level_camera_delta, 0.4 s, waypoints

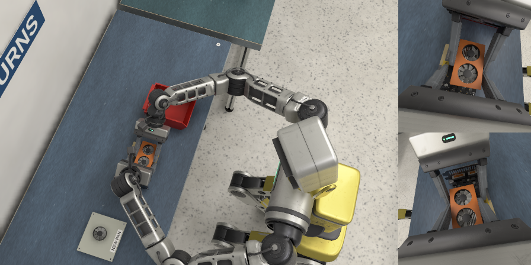R -104 1348 489, -22 69 -69, -96 -1 29, 58. L -116 1359 464, 18 78 60, 96 0 -29, 75. Base. Camera 1377, 5 92 39, 100 -6 0

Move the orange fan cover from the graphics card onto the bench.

R498491501500500500482 L501527498495500501501 B500500500
